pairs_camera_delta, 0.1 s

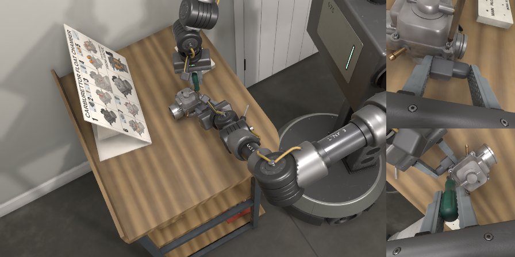R 8 -154 1252, 12 49 86, -99 11 7, 18. L 42 -74 1373, -32 -32 89, 87 -48 15, 50. Base. Camera 1989, -12 -49 -86

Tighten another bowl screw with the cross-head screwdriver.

R: position x=+0 y=+0 z=+0 rotation rx=-3.6 ry=-14.6 rz=-25.9 grip=-10 | L: position x=+0 y=+0 z=+0 rotation rx=-0.1 ry=-0.1 rz=+0.1 grip=-9
